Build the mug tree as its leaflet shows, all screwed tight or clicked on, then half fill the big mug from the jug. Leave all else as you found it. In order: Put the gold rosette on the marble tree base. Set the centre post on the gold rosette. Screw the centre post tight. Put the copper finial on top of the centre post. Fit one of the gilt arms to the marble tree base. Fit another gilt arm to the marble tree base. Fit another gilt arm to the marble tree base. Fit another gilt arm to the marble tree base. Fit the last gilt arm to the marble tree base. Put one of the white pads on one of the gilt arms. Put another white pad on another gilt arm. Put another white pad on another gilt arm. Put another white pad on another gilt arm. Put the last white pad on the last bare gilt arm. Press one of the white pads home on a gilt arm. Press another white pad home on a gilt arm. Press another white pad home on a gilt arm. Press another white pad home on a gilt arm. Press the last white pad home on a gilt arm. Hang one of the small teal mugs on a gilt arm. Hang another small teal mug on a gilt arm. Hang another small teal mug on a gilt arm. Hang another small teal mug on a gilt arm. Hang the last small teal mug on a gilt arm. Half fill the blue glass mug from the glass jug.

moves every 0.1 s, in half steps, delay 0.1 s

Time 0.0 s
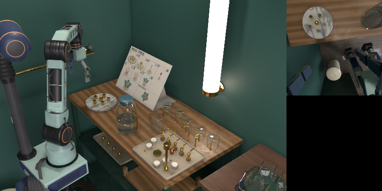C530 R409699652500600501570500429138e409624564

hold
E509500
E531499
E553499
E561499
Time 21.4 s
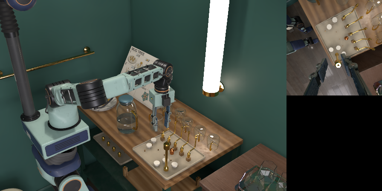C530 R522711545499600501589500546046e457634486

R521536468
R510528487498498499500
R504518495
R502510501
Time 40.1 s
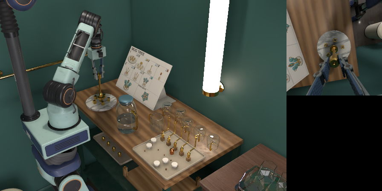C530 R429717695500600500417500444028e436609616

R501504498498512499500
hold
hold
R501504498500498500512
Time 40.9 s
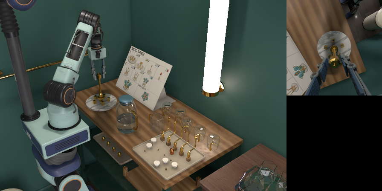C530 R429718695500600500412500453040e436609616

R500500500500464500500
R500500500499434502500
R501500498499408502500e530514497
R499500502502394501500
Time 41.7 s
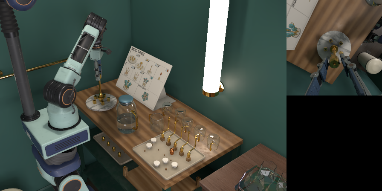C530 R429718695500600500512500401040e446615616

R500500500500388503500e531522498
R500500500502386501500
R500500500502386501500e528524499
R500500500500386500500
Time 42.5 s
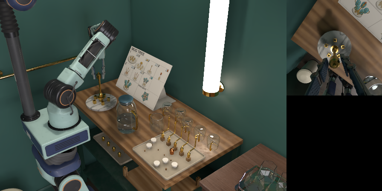C530 R429717695500600500597500526040e458625615

R498500499499386502500e522528501
R497500500502386501500
R500500500502386501500
R500500500500386500500e516528502
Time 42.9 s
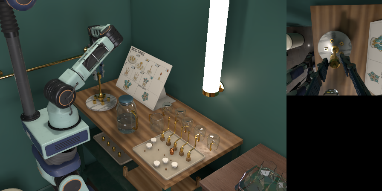C530 R429717695500600500545500589040e462630615

R500500500500386500500
R502500501500386500500
R500500500502386501500e515528504
R498500499500386503500
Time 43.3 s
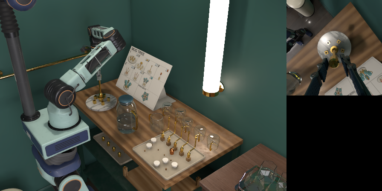C530 R429717695500600500472500596040e464634616

R500500500500388500500
R500500500500398500500e508522503
R497500500500420500500
R502502501500452500479
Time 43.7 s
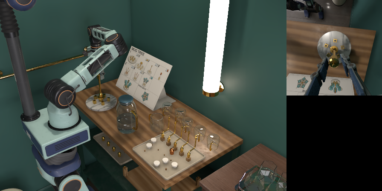C530 R428717695500600499407500538040e467640616

R500500500500480500500
hold
R500500500500500500500
hold
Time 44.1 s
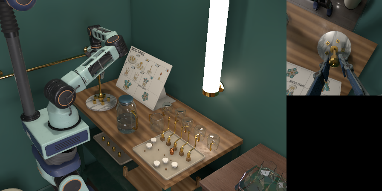C530 R429717695500600499403500524029e467641617

hold
hold
hold
R499500502500512500500
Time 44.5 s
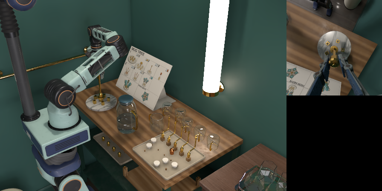C530 R429717695500600499403500524028e467641616

R499500502500536500500
R497500500500566500500e497488498
R497500500500592500500
R497500500500608500500e491480498
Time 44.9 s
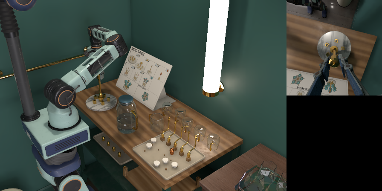C530 R429717695500600499412500548028e467639616

R497500500498614499500
R497500500498616499500e486476499
R497500500498614499500
R497502500498614499500e483478502
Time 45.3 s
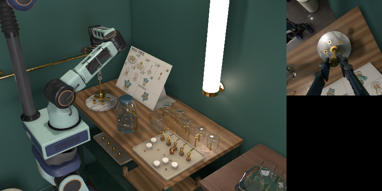C530 R429717695499600500487500599028e464633615

R497502500498614499500
R497502500498616499500e479476504
R499502502497616500500
R499502502497616500500
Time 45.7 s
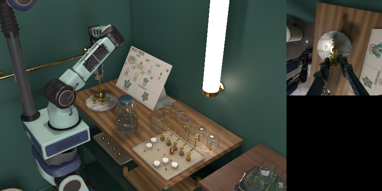C530 R429717695500600501566499575028e460627615

R498502503497614500500e478478503
R499502502497614500500
R499502502500614500500e479480502
R499502502500614500500
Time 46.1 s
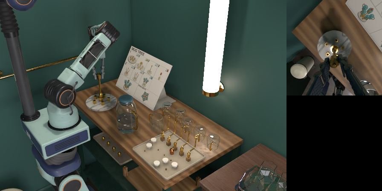C530 R429717695500600500600500499028e455622615

R499502502500616500500
R499502502498616499500e473478502
R499502502498614499500
R499502502498614499500
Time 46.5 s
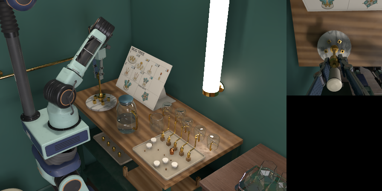C530 R429717695500600500572500431028e451618615

R499504502500614497500e470482503
R500504500500616497500
R500504500498614499500
R500504500498614499500
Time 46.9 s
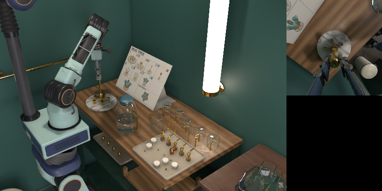C530 R429717695499600500484500401028e443612616

R500504500498614499500e469488504
R500504500498602499500
R500504500498578499500
R500504500498548499500
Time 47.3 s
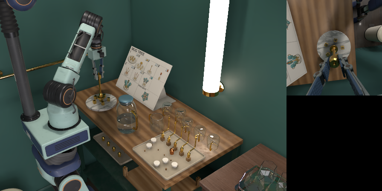C530 R429717695499600500423500436028e438610616

R500504500498522499500
hold
hold
R500504500498498499512
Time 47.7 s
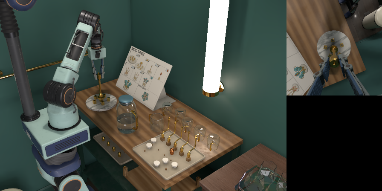C530 R429717695499600500411500455028e436609616

hold
hold
hold
R501498498500496500500
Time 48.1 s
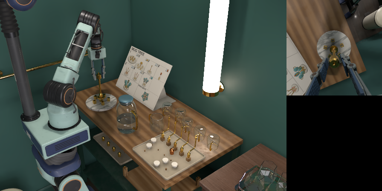C530 R429718695500600500411500454040e436610616

R500500500500476500500
R500500500500450500500e518508499
R500500500500420500500
R500500500500398500500
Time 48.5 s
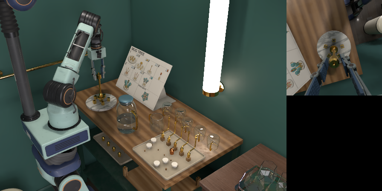C530 R429718695500600500421500439040e437610616

R500500500499390502500e534516498
R500500500500386503500
R502500501502386501500
R498500499502386501500e531520498
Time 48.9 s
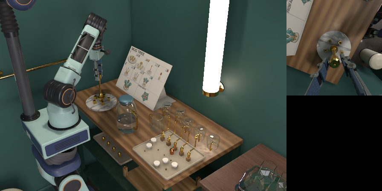C530 R429718695500600500500500400040e445614616

R497500500500386500500
R502500501500386500500
R500500500499388502500e530526500
R500500500499386502500
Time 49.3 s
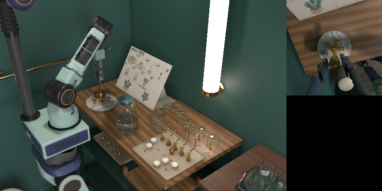C530 R429718695500600500575500434040e452619616

R503500500502386501500
R500500500502386501500e527526498
R498500499500386500500
R500500500500386500500
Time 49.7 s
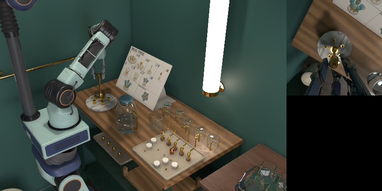C530 R429718695500600500600500504040e456623615

R499500502500386500500e523528502
R500500500500386500500
R502500501499388502500
R498500499499386502500e517528500
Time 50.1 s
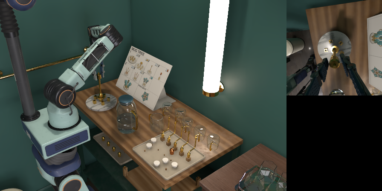C530 R429718695500600500563500578040e461629616

R498500499502386501500
R500500500502386501500
R500500500500384500500e513526502
R499502502500386500500
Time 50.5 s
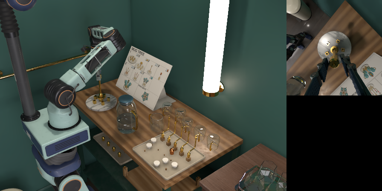C530 R429717695500600500483500599040e464634616

R502500501502386501500e513528502
R500498500502390501500
R500500500500410500500
R500502500500434500479
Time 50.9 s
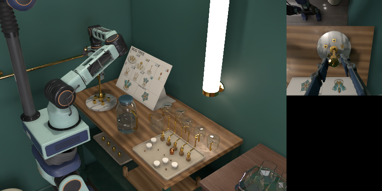C530 R429718695500600500411500545040e467640616

R500500500500464500500
R500500500
hold
hold
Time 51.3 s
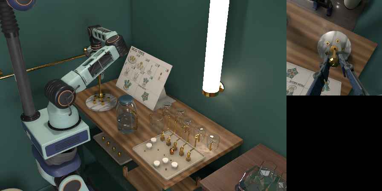C530 R429718695500600500403500524029e467640616

hold
R499500502500504500500
R499500502500524500500e501500498
R499500502500550500500
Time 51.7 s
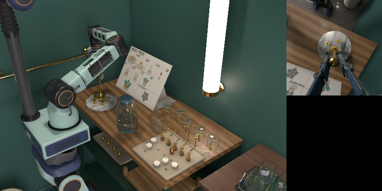C530 R429718695500600500404500527028e467640616

R497500500500580500500e496488499
R497500500500604500500
R497500500500612500500e490480500
R497500500498614499500
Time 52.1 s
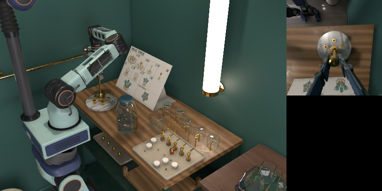C530 R429718695500600500438500579028e466637616

R497502500498616499500
R497502500498616499500e484476501
R497502500498616499500
R497502500498614499500e480476503
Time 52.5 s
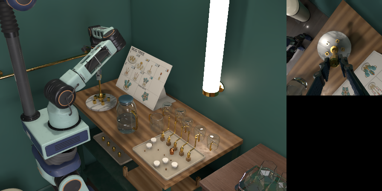C530 R429718695500600500508500600028e464632615

R496502502498616499500
R498502503497616500500e479480504
R498502503497616500500
R499502502499616502500
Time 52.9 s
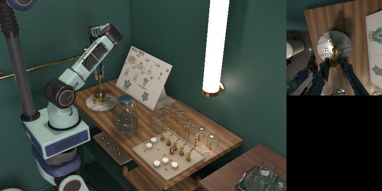C530 R429718695500600500586500550028e458625615

R499502502500616500500e479478502
R499502502500616500500
R499502502498616499500
R499502502498616499500e473478502
